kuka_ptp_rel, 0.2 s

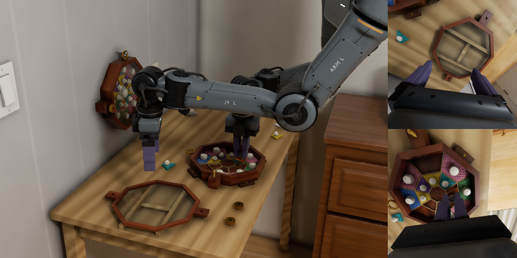R joints -11 8 -33 106 2 -93 -38, 303 -74 57, 0 0 -100, -94 34 0, 15. L joints 24 -6 -13 74 0 -99 15, 556 109 138, 0 0 -100, 0 100 0, 94. Torso joints 633. Base. Camera 423 1199 719, 2 -91 -42, -100 -2 0

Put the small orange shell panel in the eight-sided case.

R: PTP_REL {A1 -0.79, A2 -7.95, A3 8.97, A4 -4.85, A5 -2.60, A6 -3.20, A7 -8.41}
R: GRIP(0.0)
